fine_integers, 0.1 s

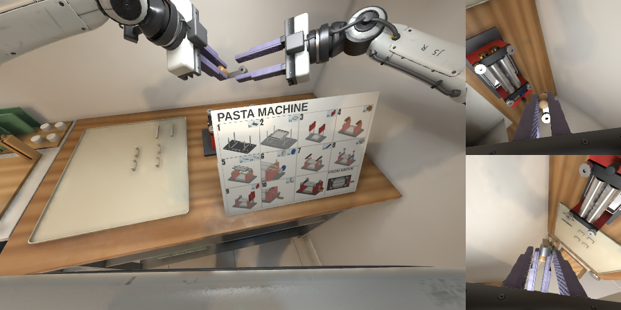R 593 -30 284, 28 88 -38, -78 -2 -63, 42. L 595 23 275, 55 -47 -68, 78 2 62, 18. Base. Camera 145 -1 489, 61 -1 -80, -2 -100 0
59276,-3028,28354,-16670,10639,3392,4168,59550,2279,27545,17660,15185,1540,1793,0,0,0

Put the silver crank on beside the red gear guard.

59233,-3064,28384,-16669,10637,3377,168,59533,2289,27589,17653,15179,1538,0,-1,-2,1
